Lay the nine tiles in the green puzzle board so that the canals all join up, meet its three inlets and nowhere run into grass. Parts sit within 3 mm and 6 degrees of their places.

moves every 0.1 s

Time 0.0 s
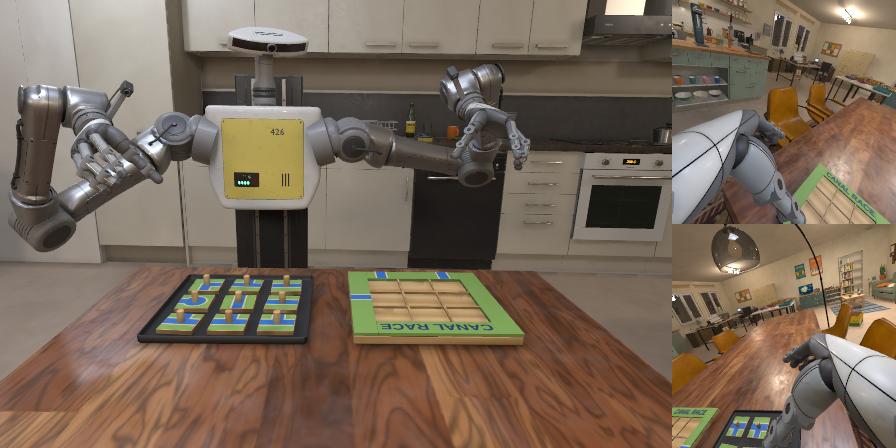C515 R420529431576562482487487402104t509490633i525612635m507613635r489613631e334568494 L576523477464568436412497547104t509510633i525388635m506387635r489387631e603542583

R499501501 L499500501
Li499500500m500502500
Li497500500m499521498r500511501
Li494500500m499547484r499545493
Li493500500m500558458r499563468
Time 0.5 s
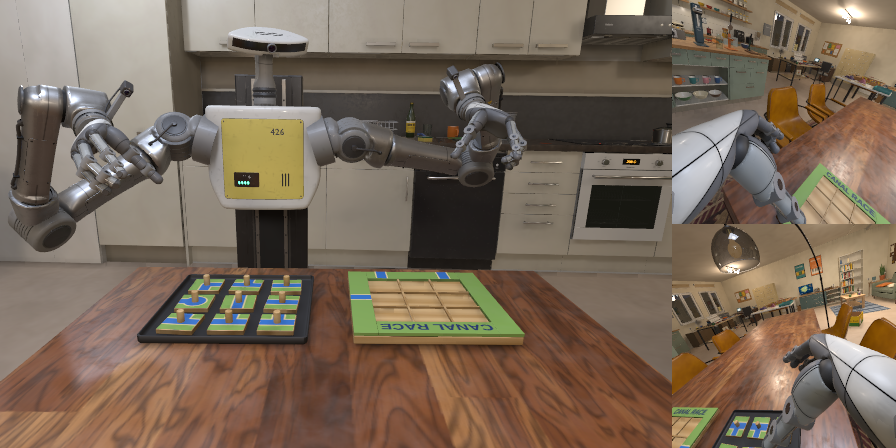C515 R420529431576562482487487402104t509490633i525612635m507613635r489613631e334568494 L576523477464568436412497547089t509510633i520388635m505423627r488417630e603542583

Lm501542454r500554443
Li497500500m501518467r501525449
Lm501504487r501505473
Lm500502493r501500492
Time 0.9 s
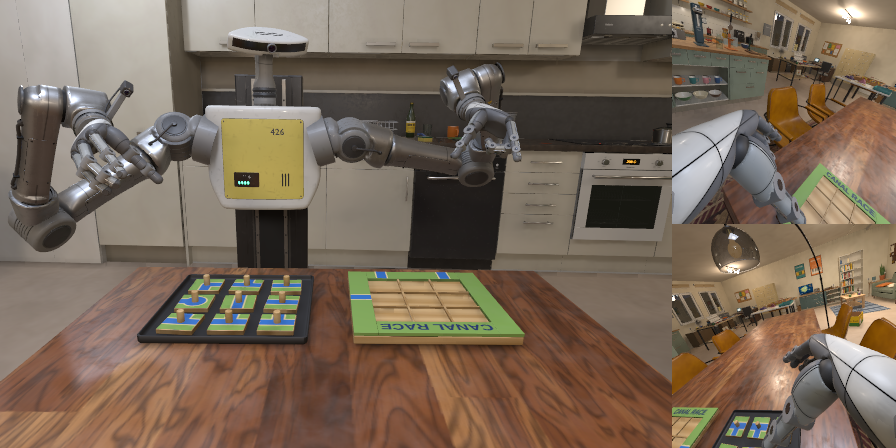C515 R420529431576562482487487402104t509490633i525612635m507613635r489613631e334568494 L576523477464568436412497547074t509510633i516388634m506453586r489457574e603542583

Lt501498501i500503501m500500495
L499499501t501494501i500507501m500500496
L499497501t501491501i500510501r500500499
Lt502490500i500510500
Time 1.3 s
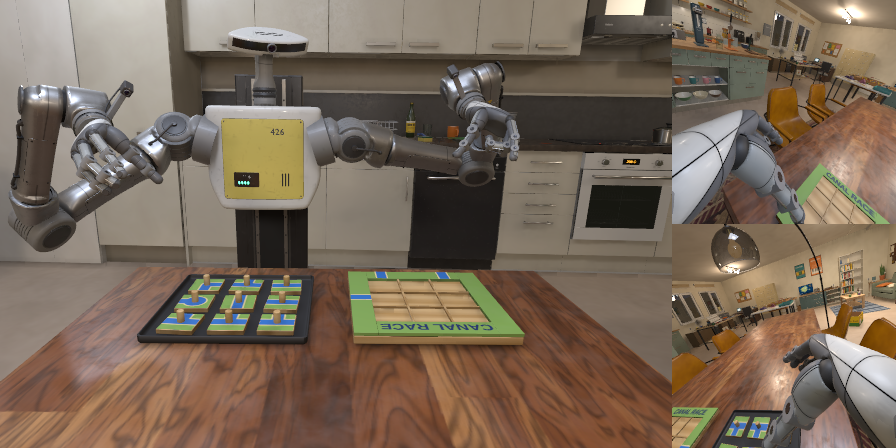C515 R420529431576562482487487402104t509490633i525612635m507613635r489613631e334568494 L576522477464568436412497547065t509506634i516395636m507453581r489457572e603542582

L499499501t501493500i500510500
Li500510500
Lt501498499i500511500
Lt501494500i500511500
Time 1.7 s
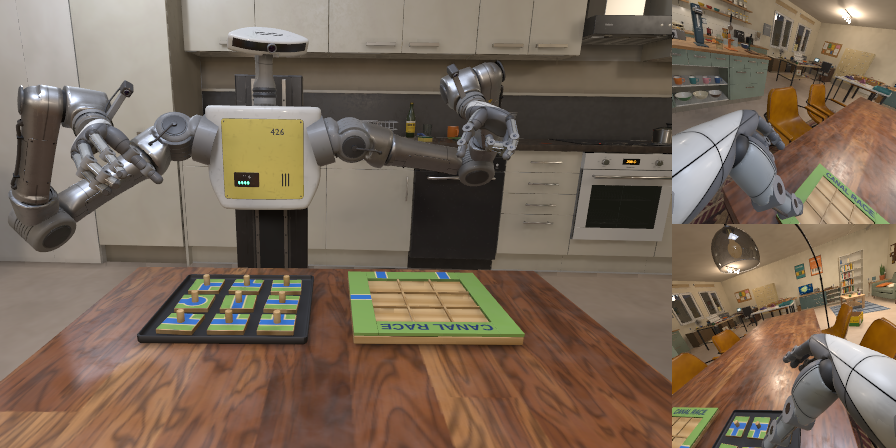C515 R420529431576562482487487402104t509490633i525612635m507613635r489613631e334568494 L576522477464568436412497547050t511497634i516410636m507453580r489457571e603542582

Lt502491500i500511500
Lt502490500i500511500
L498500502t502490500i500511500
Lt502490500i500511500
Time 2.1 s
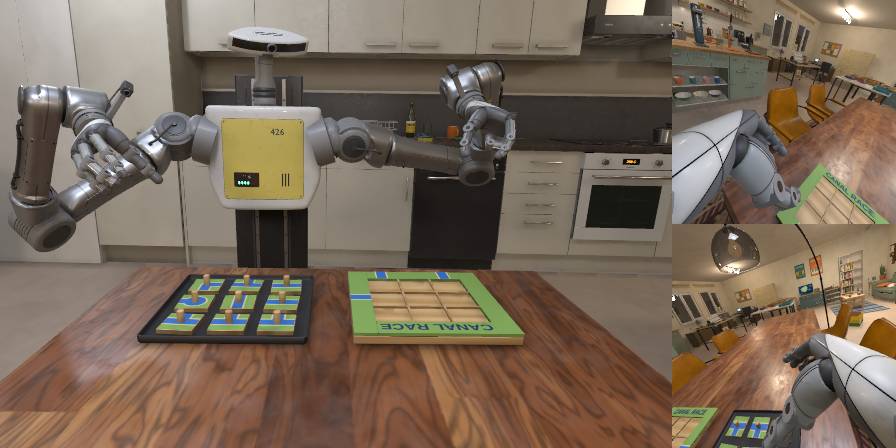C515 R420529431576562482487487402104t509490633i525612635m507613635r489613631e334568494 L575522477464568436412497547031t513485634i517424636m507453580r489457571e603542582

Lt502491500i500506500
Lt501492500i499505500
Lt501492500
Lt502490500i500502500
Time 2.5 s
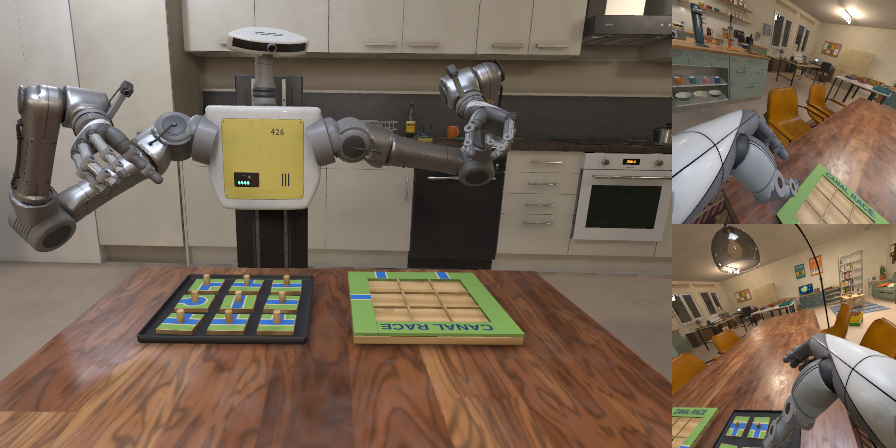C515 R420529431576562482487487402104t509490633i525612635m507613635r489613631e334568494 L575522477464568436412497547018t514475634i516430636m507453580r489457571e603542582

Lt500497500i501505499
Li500501500
R499500501 Lt500499500
R499497501 L499498501i500500499
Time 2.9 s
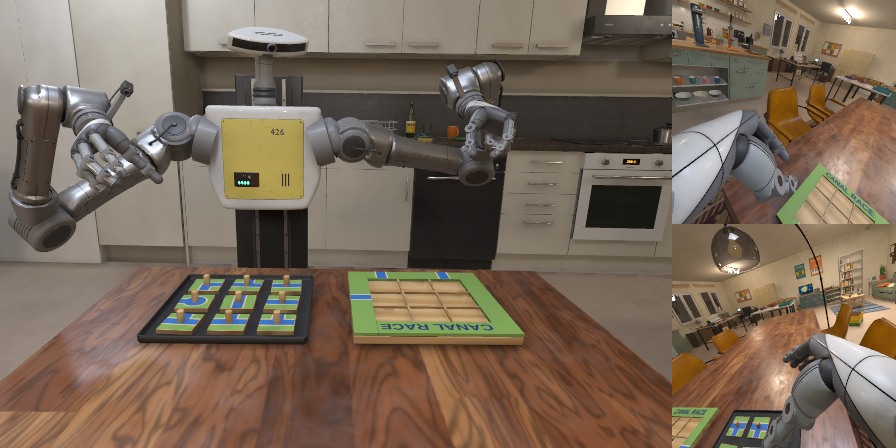C515 R420529431576562482487487402104t509490633i525612635m507613635r489613631e334568494 L575522477464568436412497547014t515472634i516431636m507453580r489457571e603542582

R499493501e501491498 L499493501t501493498i501505498m500500499r500500499e501490499
R499489501e501486499 L499488501t501497500i500499500m500499500r501500500e501484499
R499484501e500481499 L499484502m500499500e500480499
R499481501e500478498 L499480502m500500501r500500501e501477498
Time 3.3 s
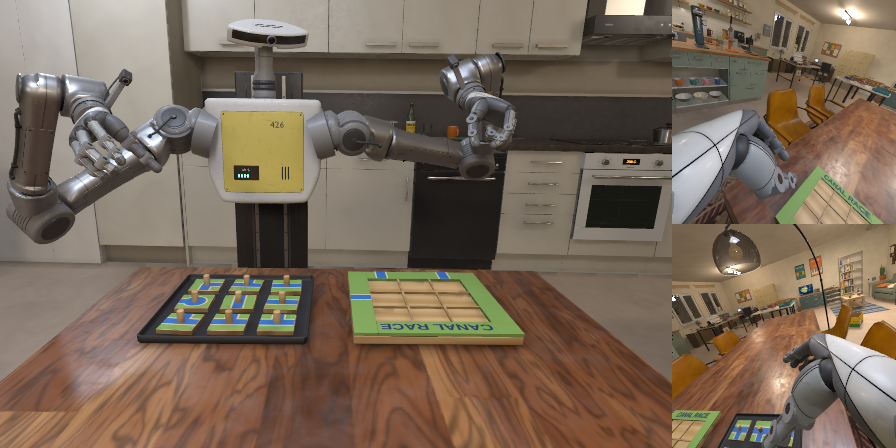C515 R420524431576562482487487402104t509490633i525612635m507613635r489613631e334563494 L575517477464568436412497547010t516468634i517432635m507452580r490457571e603537582

R499476501e500473496 L499475501e502472497
R499474501e500472495 L499473501m500501500e502470496
R499476501e501474496 L499476501e501473497
R499478501e501475498 L499478501e501474498
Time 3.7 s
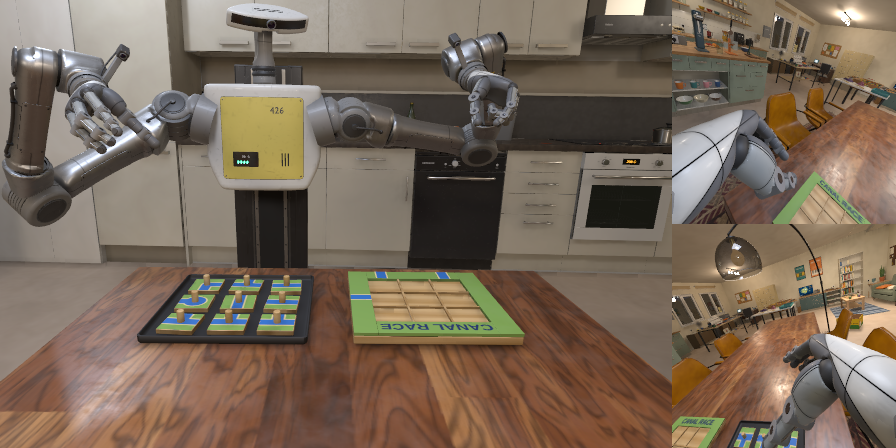C515 R419513431576562482487487402104t509490633i525612635m507613635r489613631e334553493 L575506477464568436412497547010t515468634i517431635m507453581r489457572e603527582

R499479502e500476498 L499479501e501475499
R499480502e500477498 L499480501e501476499
R499480501e501477498 L499480501e501476498
R499478501e501476498 L499478501e501475498
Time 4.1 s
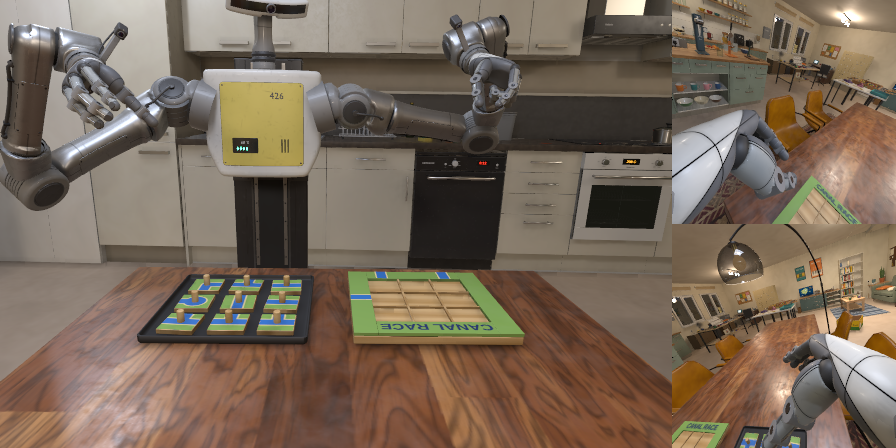C515 R419503431576562482487487402104t509490633i525612635m507613635r489613631e334544493 L575496477464568436412497547010t515468634i517431635m507453580r489457572e603518582

R499479501e501477499 L499479501e501475499
R499479501e501476499 L499479501e501475499
R499477501e500474497 L499476501e501473498
R499478501e500475497 L499477501e501474498
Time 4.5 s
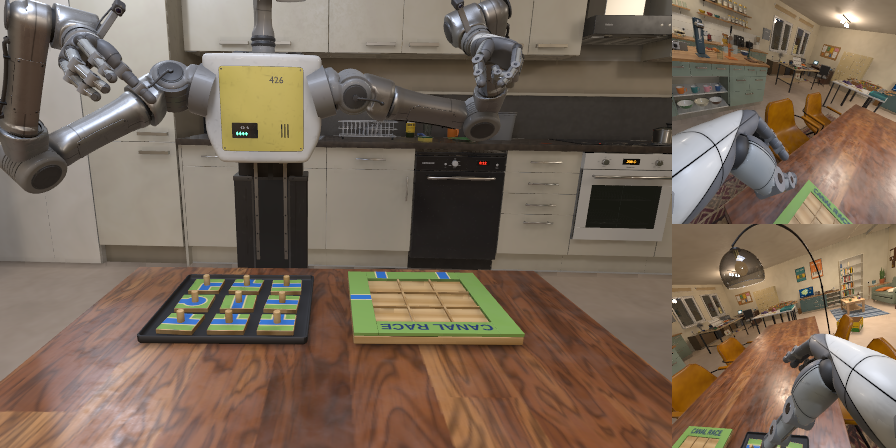C515 R419493431576562482487487402104t509490633i525612635m507613635r489613631e334534493 L575486477464568436412497547010t515468634i517431635m507453580r489457572e603508582

R499481501e500477498 L499480502e501476499
R499482501e501479499 L499482502e501478499
R499480501e501478498 L499480501e501476498
R499479501e501477498 L499479501e501475498
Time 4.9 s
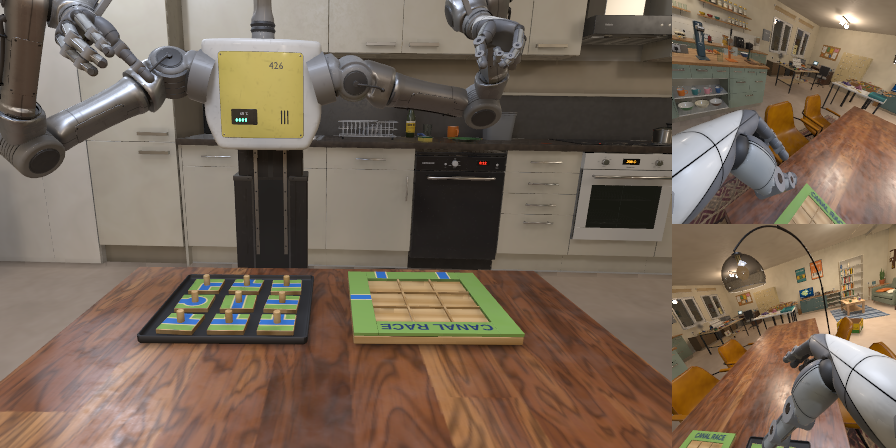C515 R420485431576562482487487402104t509490633i525612635m507613635r489613631e334526493 L575478477464568436412497547010t515468634i517431635m507453580r489457572e603499582

R499479501e500475498 L499478501e501474498
R499478502e500475498 L499478501e501474498
R499479502e501476498 L499478501e501474498
R499479501e501476498 L499479501e501474499
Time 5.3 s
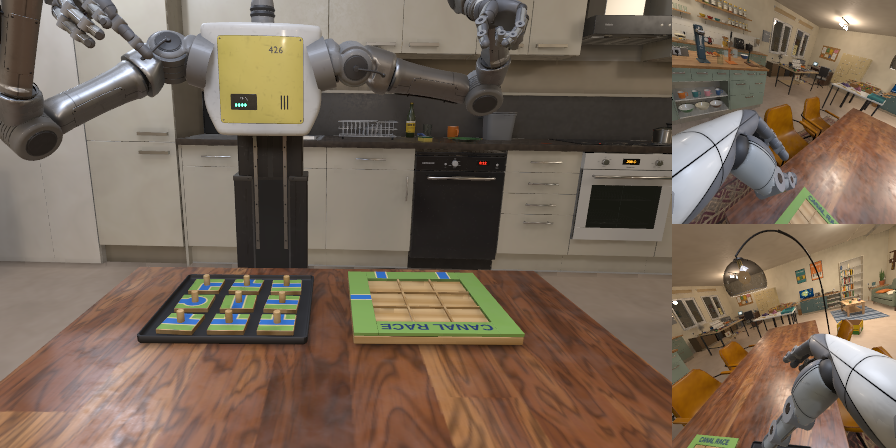C515 R420476431576562482487487402104t509490633i525612635m507613635r489613631e334516493 L576469477464568436412497547010t515468634i517431635m507453580r489457572e603490582

R499479501e501476498 L499479502e501475499
R499480501e501477498 L499479502e501476499
R499483501e501479500 L499482501e500478499
R499487501e500483501 L499487501e500481500
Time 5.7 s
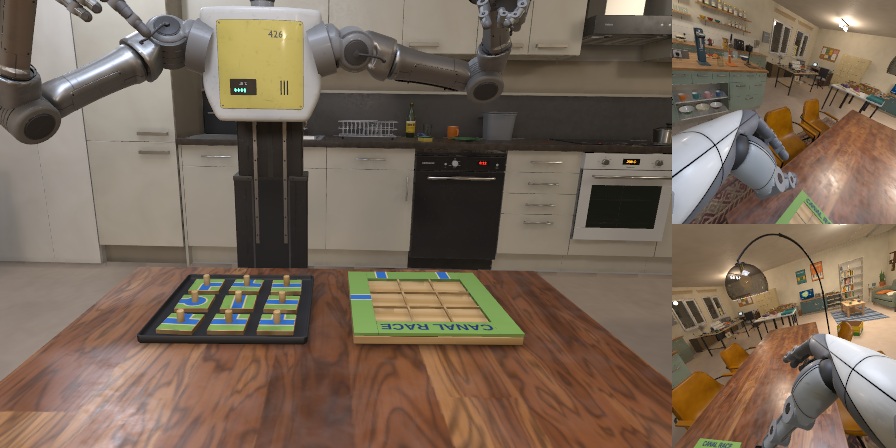C515 R420467431576562482487487402104t509490633i525612635m507613635r489613631e334508493 L576460477464568436412497547010t515468634i517431635m507453580r489457572e603481582

R498491501e500488500 L498491501e500486499
Le501492498
R499499501
hold
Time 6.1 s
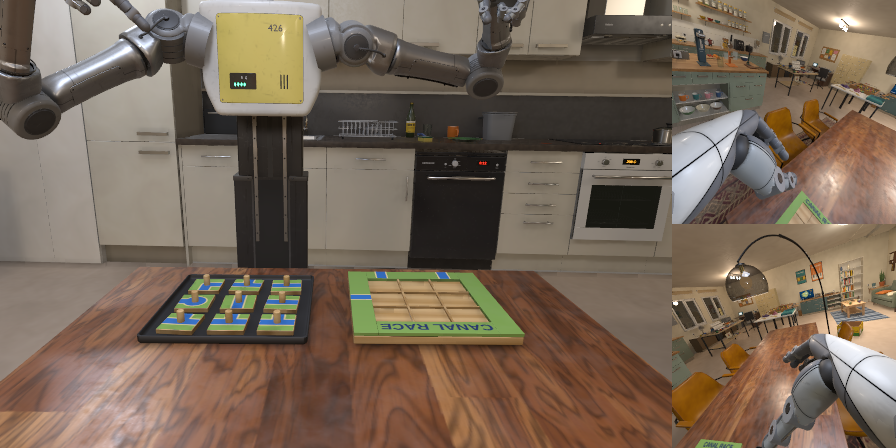C515 R420466431576562482487487402104t509490633i525612635m507613635r489613631e334505494 L575459477464568436412497547010t515468634i517431635m507453580r489457572e603479582

hold
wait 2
L497500501499500501500
L493502498498502504500
L486504494497504508500e500502496
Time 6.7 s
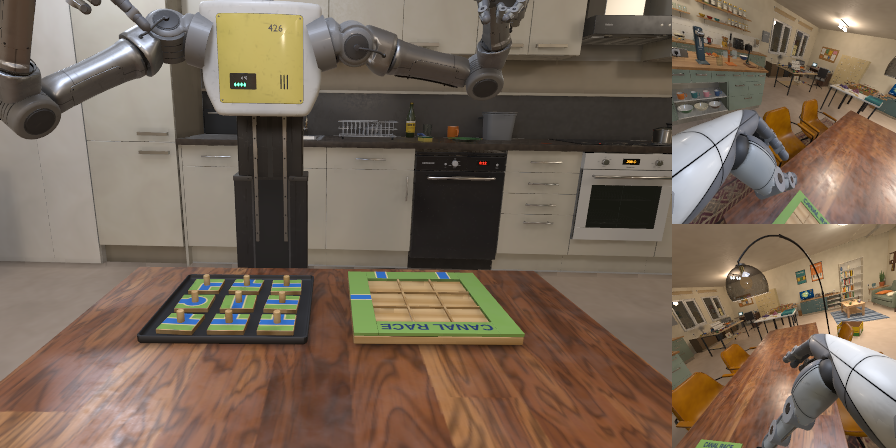C515 R420466431576562482487487402104t509490633i525612635m507613635r489613631e334505494 L575459477463567436412496548010t515468634i517431635m507453580r489457572e603480582

L478506490496505513500e500504494
L469507488495507519500e500509495
L462507486493509526500e497514493
L456504486493510532500e496519490
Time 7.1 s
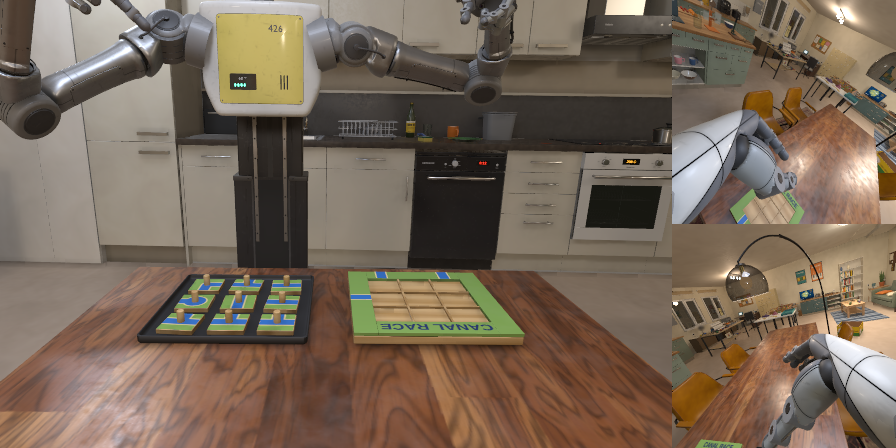C515 R420466431576562482487487402104t509490633i525612635m507613635r489613631e334505494 L564461472444553436419481556010t515468634i517431635m507453580r489457572e602484581

L452500486493510538500e495522488
L450495487494510545500e494525486
L451489488496510552500e492528484
L456484488499510558500e490531481
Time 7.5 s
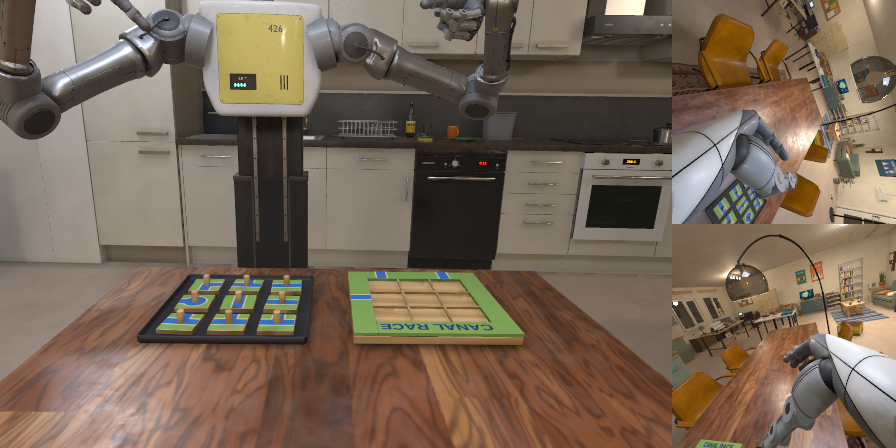C515 R420466431576562482487487402104t509490633i525612635m507613635r489613631e334505494 L540457465417497445456443569010t515468634i517431635m507453580r489457572e599495576

L464481488502510563500e487532479
L475481485506509567500e485534477
L487486480511509571500e483534475
L496496474516508573500e480534473
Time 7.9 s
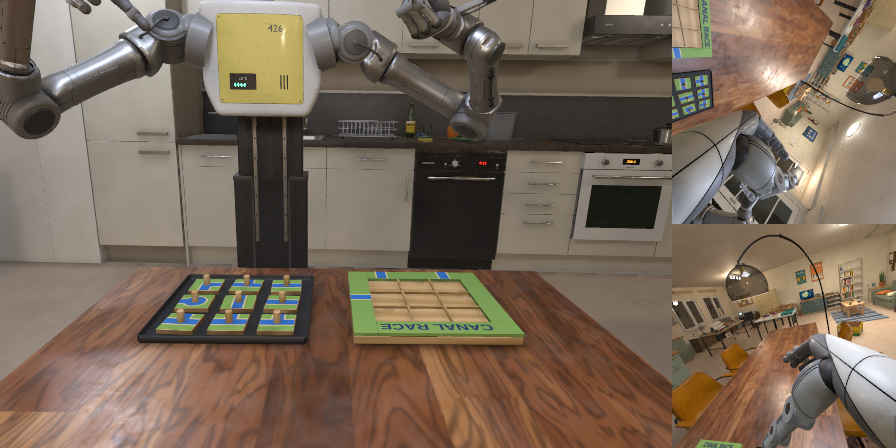C515 R420466431576562482487487402104t509490633i525612635m507613635r489613631e334505494 L531446458447431450531430564010t515468634i517431635m507453580r489457572e593509567

L502512466521507573500e478533471
L502529460525507573500e477530470
L497549456529506571500e477526469
L487568456534505567500e476523469
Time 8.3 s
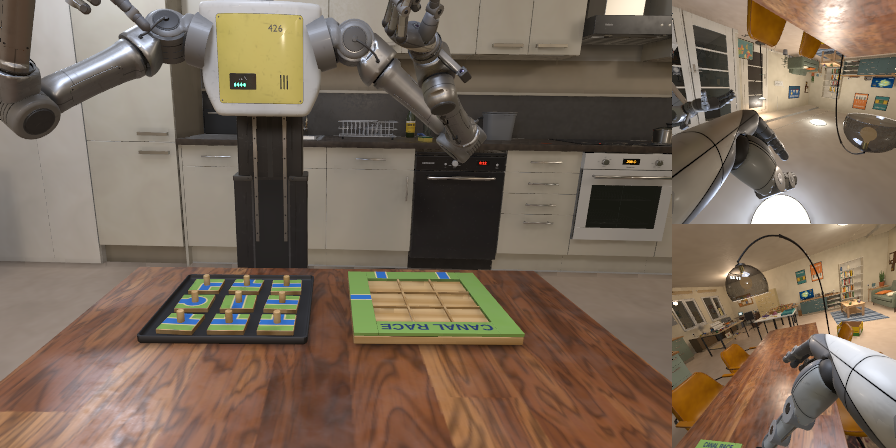C515 R420466431576562482487487402104t509490633i525612635m507613635r489613631e334505494 L534457441519435426589479541010t515468634i517431635m507453580r489457572e583523555

L474584462537504562500e476519469
L460594471540502556500e477515469
L448599483542500549500e477512469
L439599497542499541500e477510469
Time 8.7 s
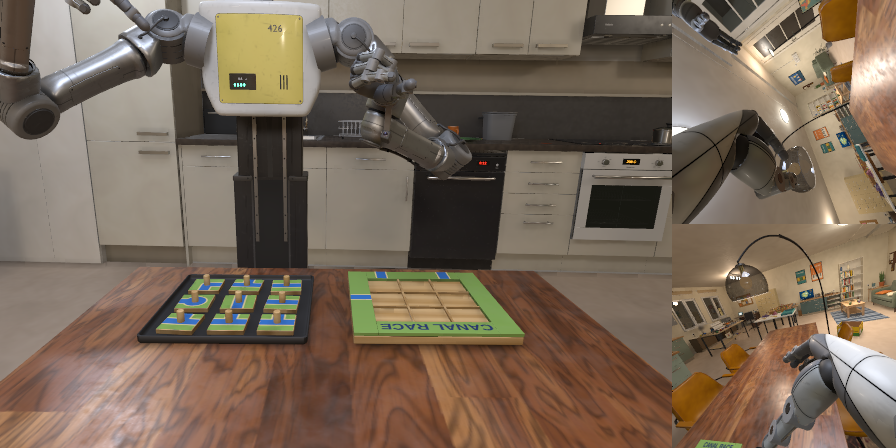C515 R419466431576562482487487402104t509490633i525612635m507613635r489613631e334505494 L520497426542510410584532543010t515468634i517431635m507453580r489457572e571532544

L435596511541498534500e477509471
L436587523539497527500e478506472
L440576532537496520500e479504473
L447565538533496513500e481503476
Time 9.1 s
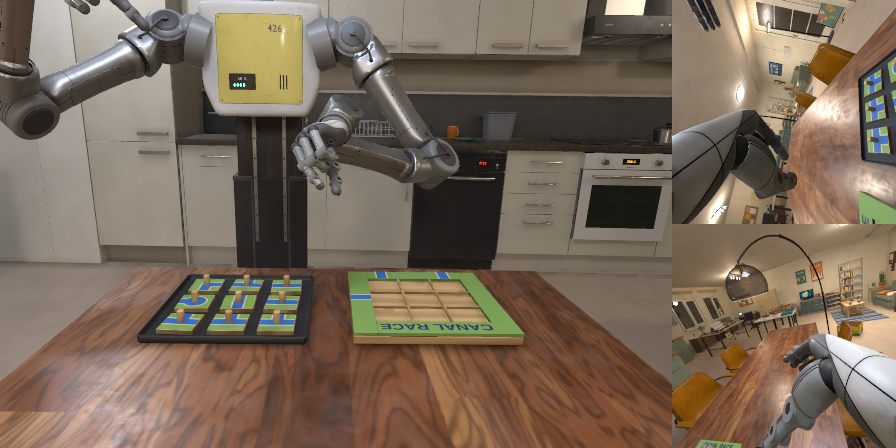C515 R419466431576562482487487402104t509490633i525612635m507613635r489613631e334505494 L493536435529570435567533566010t515468634i517431635m507453580r489457572e561537535

L456554540529497509500e483502479
L465542538524497505500e485501482
L474532533520497503500e487500484
L482523526515498501500e490500487
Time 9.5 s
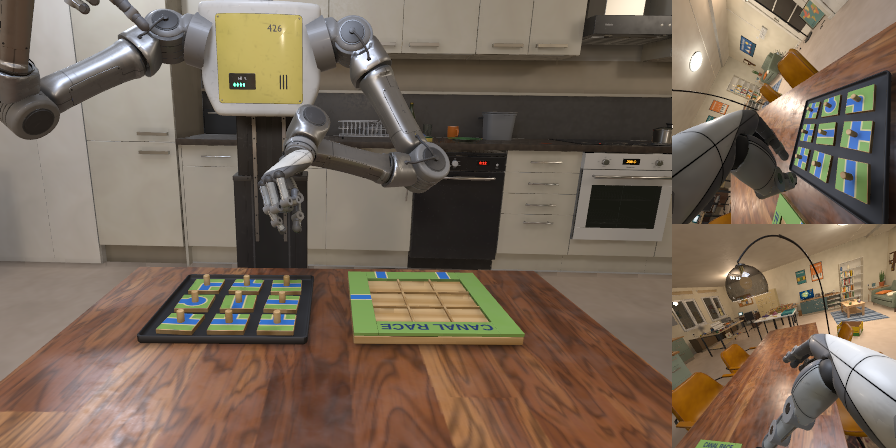C515 R419466431576562482487487402104t509490633i525612635m507613635r489613631e334505494 L477556452525590465561513578010t515468634i517431635m507453580r489457572e554538529

L489515518510499500500e494500491
L494507510e497499494
L498503504
hold
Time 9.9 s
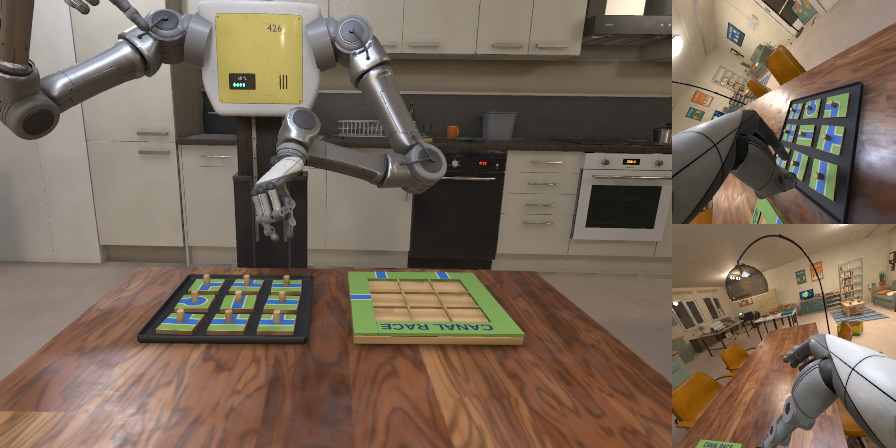C515 R419466431576562482487487402104t509490633i525612635m507613635r489613631e334505494 L474560457525593473560506579010t515468634i517431635m507453580r489457572e552538527

hold
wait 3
L502501501
hold
hold
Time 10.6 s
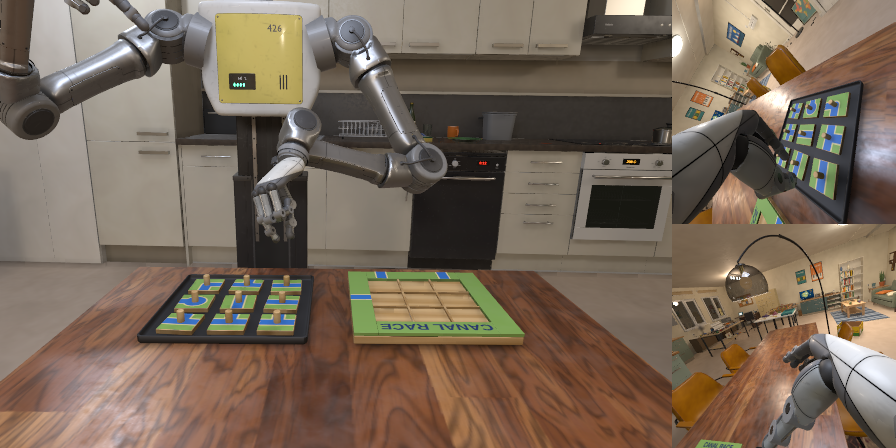C515 R419466431576562482487487402104t509490633i525612635m507613635r489613631e334505494 L474560457525593474560506579010t515468634i517431635m507453580r489457572e553538528

hold
L502516498
L504532495
L505537495
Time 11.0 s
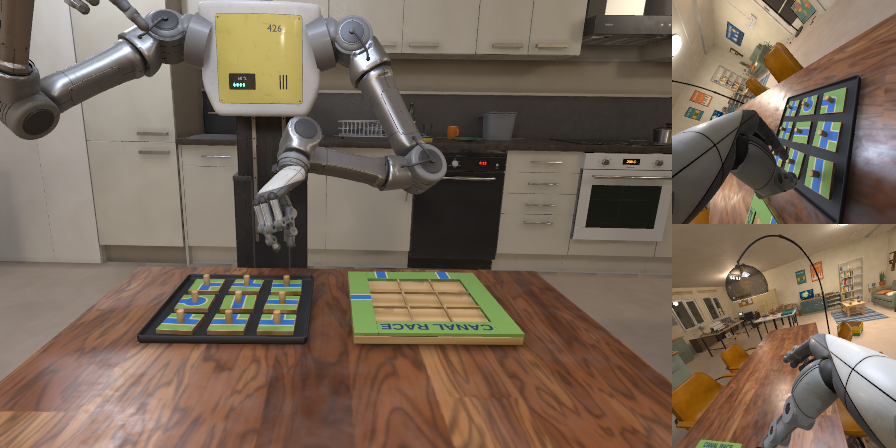C515 R419466431576562482487487402104t509490633i525612635m507613635r489613631e334505494 L475567456525593474560506579010t515468634i517431635m507453580r489457572e553539530

L505532496
L503519498500500501500
L501507500
L500501501500500500500
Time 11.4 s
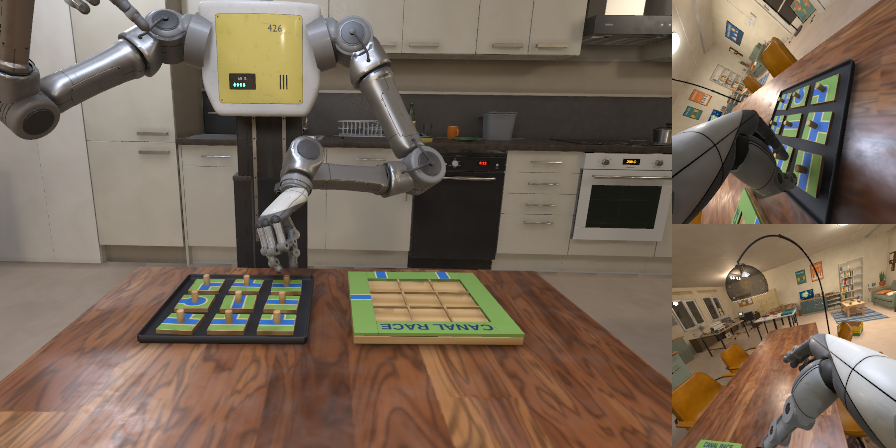C515 R419466431576562482487487402104t509490633i525612635m507613635r489613631e334505494 L476575454525593474560506579010t515468634i517431635m507453580r489457572e553541533

hold
hold
L501506500
L500512500t500498500i500502500
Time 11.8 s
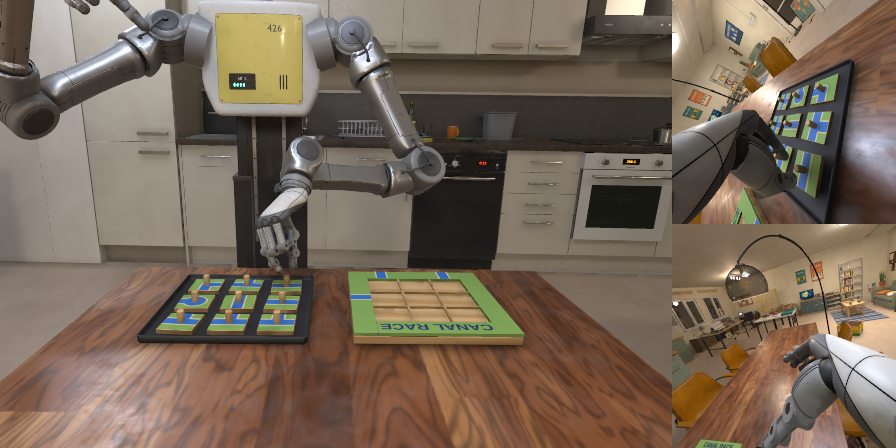C515 R419466431576562482487487402104t509490633i525612635m507613635r489613631e334505494 L476576454525593474560506579010t515468634i517431635m507453580r489457572e553541533

L500515501t501495500i500505500
L500513501
L501509501t501495500i501505500
L501505500t501496500i501505500
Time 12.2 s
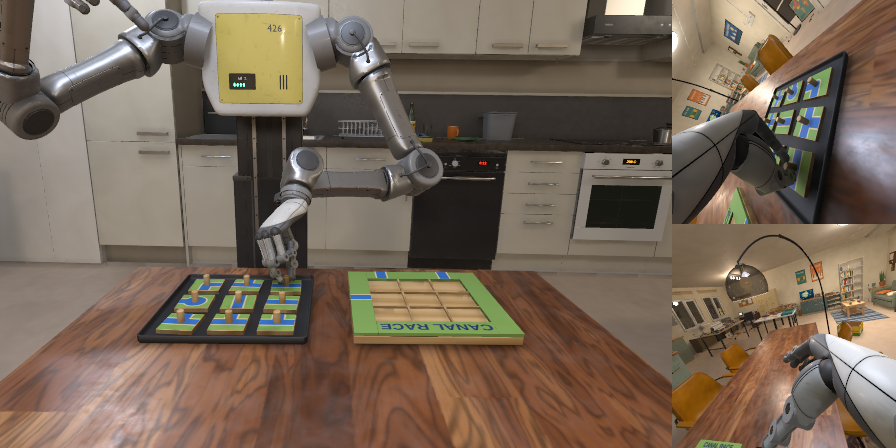C515 R419466431576562482487487402104t509490633i525612635m507613635r489613631e334505494 L476581454525593474560506579003t516463634i517436636m507453580r489457572e552542535

L501503500t501496500i501505500
Lt500499499i500502499
L500501501t500495498i500505498m500500499r500500498
Lt501490496i501509496m500500496r500500497e502498495
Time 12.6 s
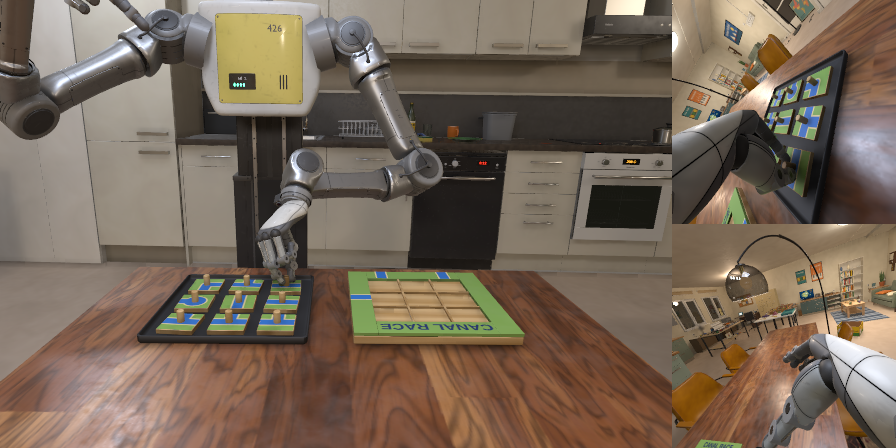C515 R419466431576562482487487402104t509490633i525612635m507613635r489613631e334505494 L476582454525593474560506579001t516463634i517438635m507453580r489457571e552542535

Lt501488496i502511496r500500497
Lt501489497m500500496r500500497
L501499501t501490497m500500497r500500497
L503490501t500490497m500500497r500500497
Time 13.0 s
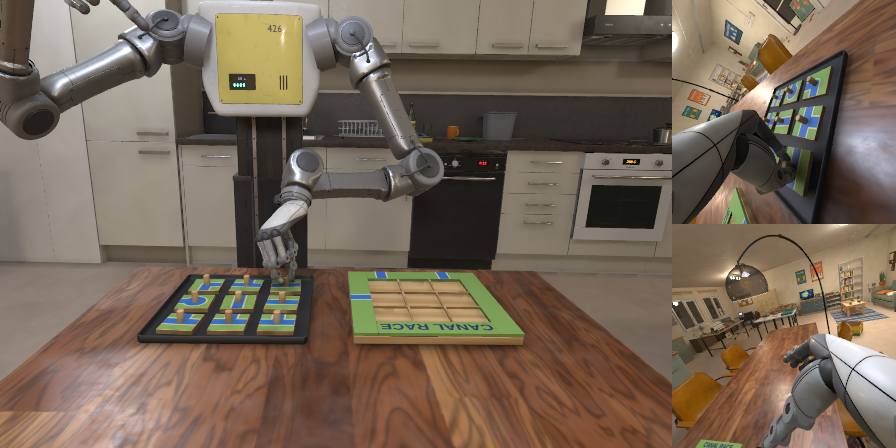C515 R419466431576562482487487402104t509490633i525612635m507613635r489613631e334505494 L476581454525593474560506579000t517461634i518438635m507453575r489457567e553541534

L507480501t501490497m500500497r500500497
L522472500499500501500
L539471499498501502500t501490497m500500497r500499497
L551479499e546471511
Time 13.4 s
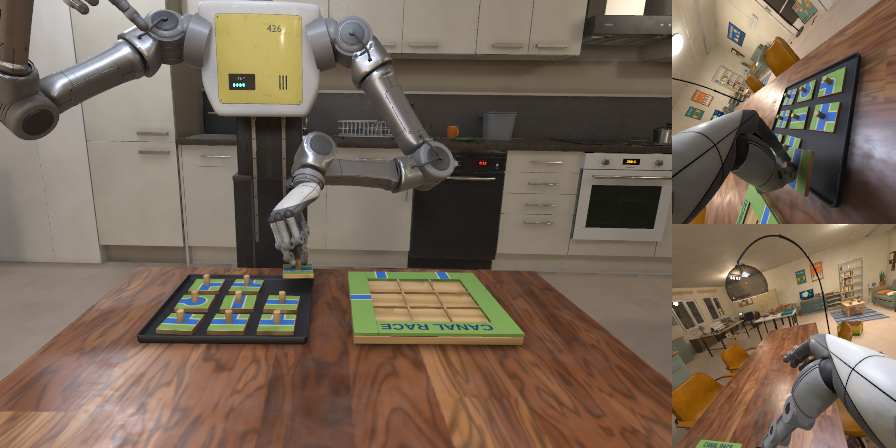C515 R419466431576562482487487402104t509490633i525612635m507613635r489613631e334505494 L482572454524593473561507579000t517461634i518438635m507453573r489457565e561537535

L556488499499501501500t501490497m500500497r500499497e547468516
L557495498498501502500e545467521
L558500498t501490497m500499498r500499498
L558501498498501501500
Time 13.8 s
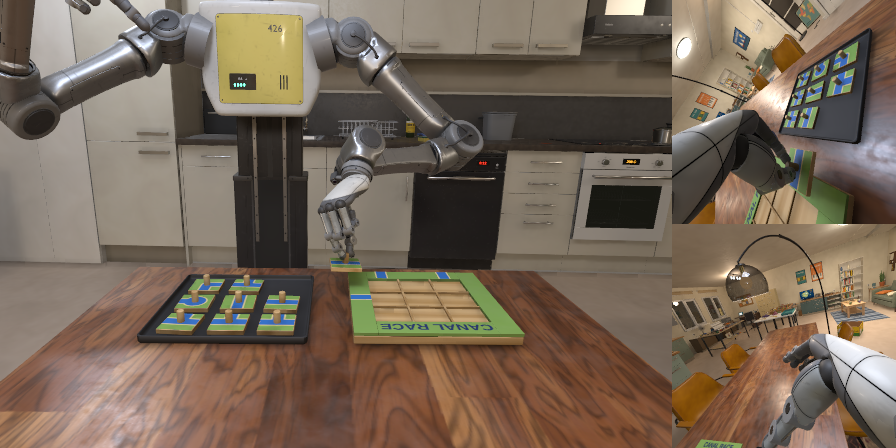C515 R419466431576562482487487402104t509490633i525612635m507613635r489613631e334505494 L508568453521593470562511578000t517461634i518438635m507453569r489455561e580523544

L557501498498501501500
L556504498498501501500t501490497m500499499r500499500
L553509498498501502500
L541514499
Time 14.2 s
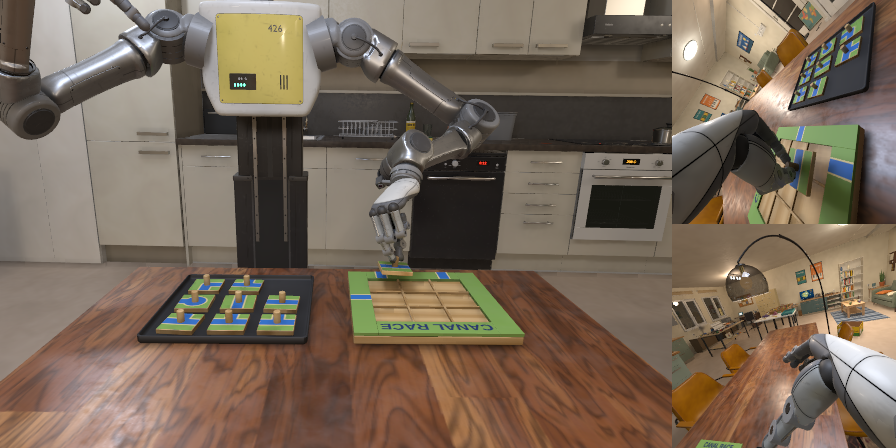C515 R419466431576562482487487402104t509490633i525612635m507613635r489613631e334505494 L532569452518593468563514576000t517461634i518438635m507451568r489454560e591511554

L528516500498500501500
L515514501498500501500
L505510501
L500505501
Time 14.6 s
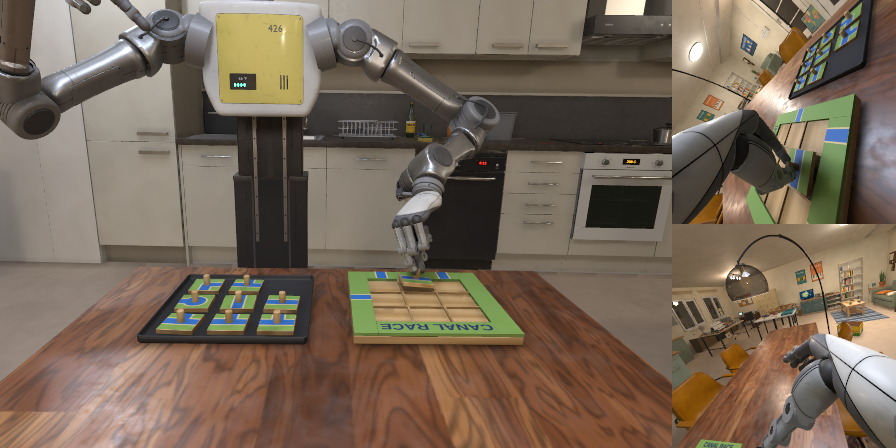C515 R420466431576562482487487402104t509490633i525612635m507613635r489613631e334505494 L539575451516592466563517576001t517461634i518438635m507451568r489454561e592510559

L499502501
hold
hold
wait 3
L500501501500501500500
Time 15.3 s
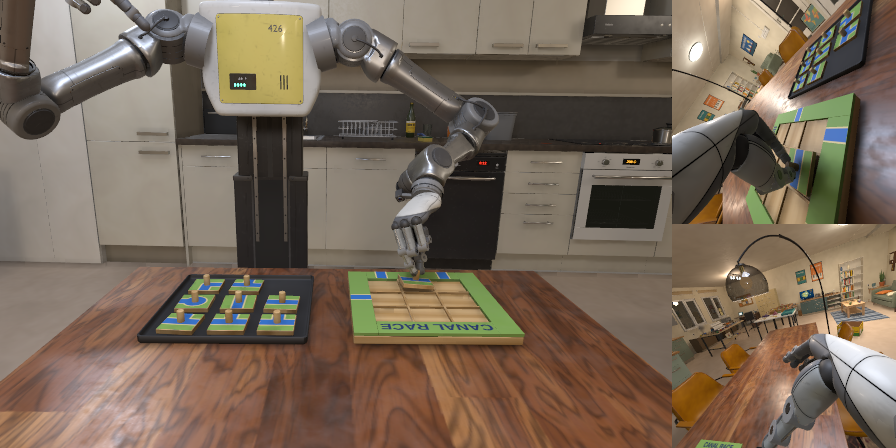C515 R420466431576562482487487402104t509490633i525612635m507613635r489613631e334505494 L539575451517592466563517576001t517461634i518438635m507451568r489454561e592511559

hold
hold
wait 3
L498499500
hold
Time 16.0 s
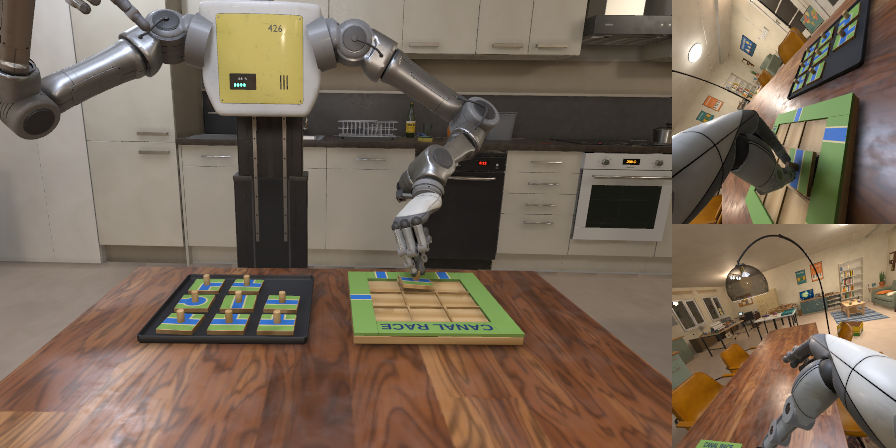C515 R419466431576562482487487402104t509490633i525612635m507613635r489613631e334505494 L539575451516592466564517575001t517461634i518438635m507451568r489454561e592510558

L499500501
hold
hold
L501500502498501499500
L501499503497503499500
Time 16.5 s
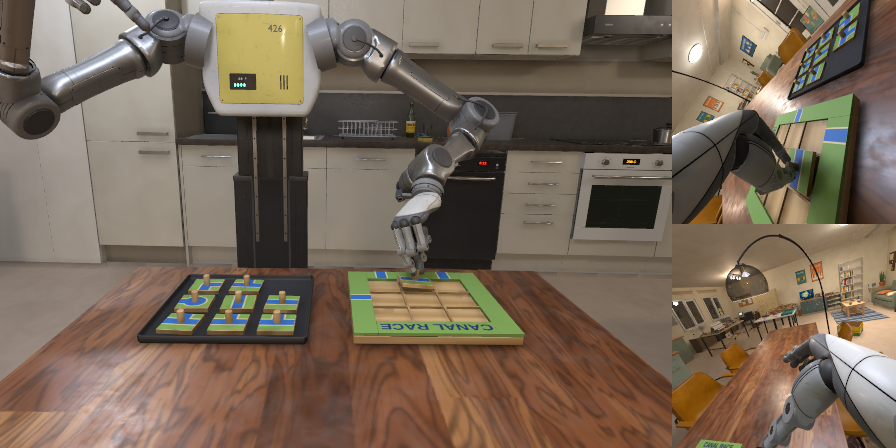C515 R419466431576562482487487402104t509490633i525612635m507613635r489613631e334505494 L539575451517592465564517575001t517461634i518438635m507451568r489454561e592510559

L501501503
L501503502
L501503502
L502502503
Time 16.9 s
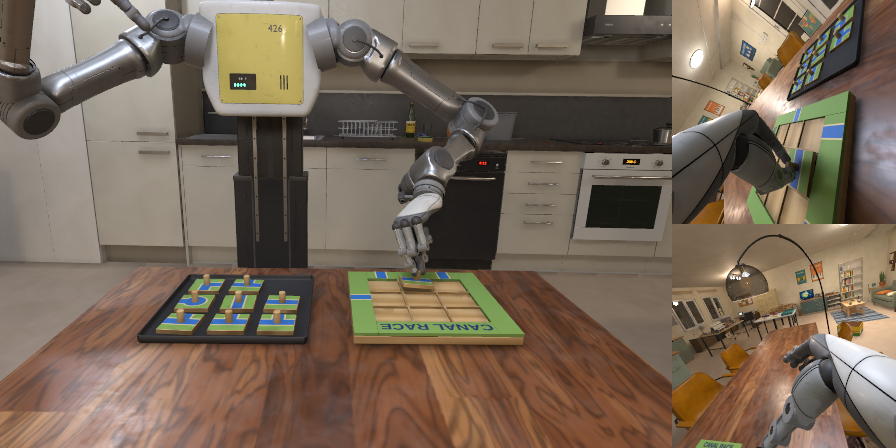C515 R420466431576562482487487402104t509490633i525612635m507613635r489613631e334505494 L540575452516591463566518573001t517461634i518438635m507451568r489454561e592510560

L501503502501500498500
L500504501503500497500t501492498i501507498
L498505499505500495500t500498499i500503499
L497505498506500494500t500501500i500501500
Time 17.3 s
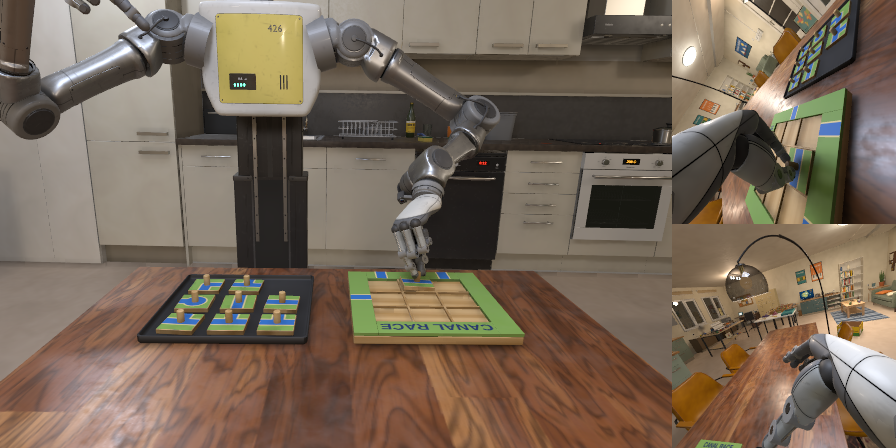C515 R419466431576562482487487402104t509490633i525612635m507613635r489613631e334505494 L540576452519592465566514574000t517460634i518437636m507451568r489454561e593509557

L498503499505500496500t500502500i500500499
L499501500502500498500t500501500
Lt500501500i500499500
Lt500503500i500498500
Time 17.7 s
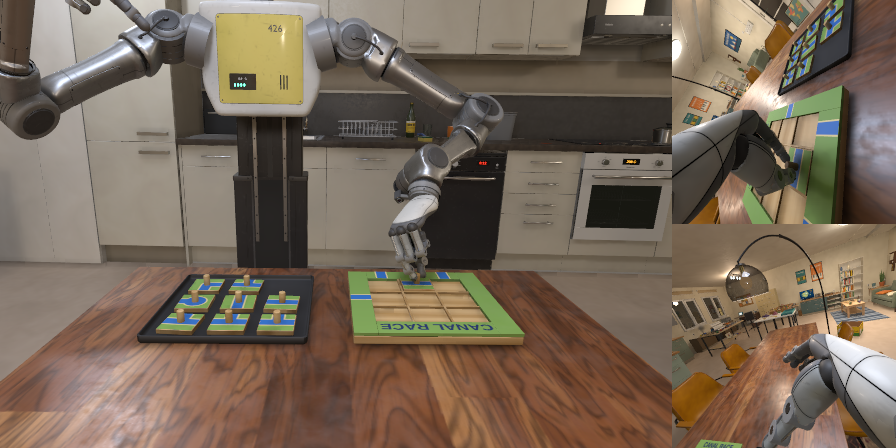C515 R420466431576562482487487402104t509490633i525612635m507613635r489613631e334505494 L540577452524592470567507574003t516463634i518436635m507451568r489454561e593508554

L500499501
L499493501500502500500t500503500i500497500
L497485501500505500500t499503500i499497500m500500502r500501503
L487482501500509500500i499497500m500502507r500501506
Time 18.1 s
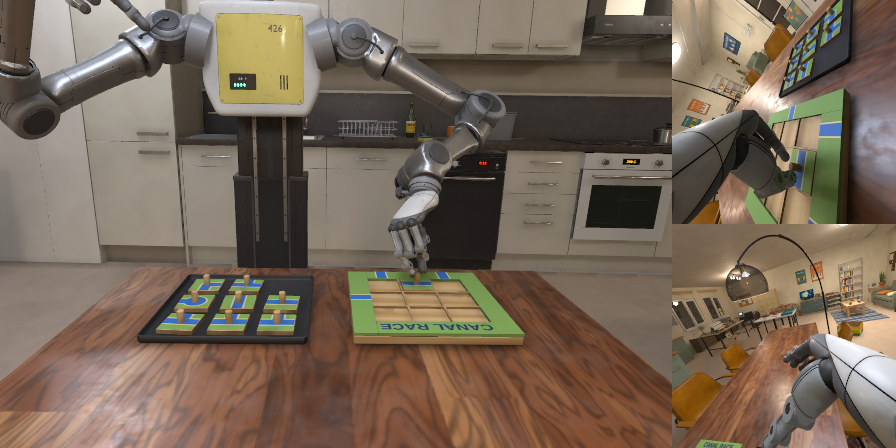C515 R420466431576562482487487402104t509490633i525612635m507613635r489613631e334505494 L539575452523592470568507573008t516466634i518433635m507451568r489454561e594505553

L475484502500512501500i499498500m500501505r500501506
L463490503500514500500m500501507r500501506
L454496503501515500500m500499504r500501505e496495471
L450500503501515500500r500501504e492500468
